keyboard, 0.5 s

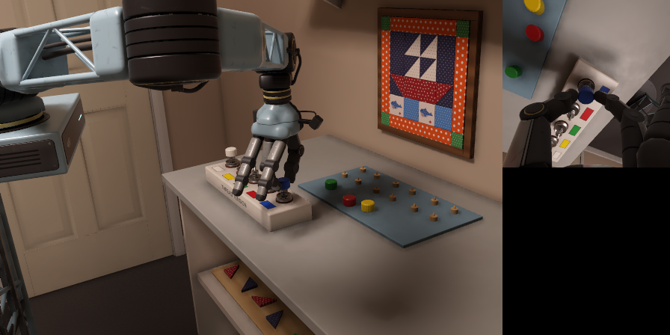R 34 441 1110, 0 100 0, -60 0 -80, 27, tips 0 -26 176, 30 124 157, 0 24 179, -30 125 157. Base. Camera 541, -3 35 94, 100 8 0

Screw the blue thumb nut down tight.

> s1 e38 x17 thumb 0 7 -3 index 0 -9 7 middle 0 -11 -5 ring 0 -9 7
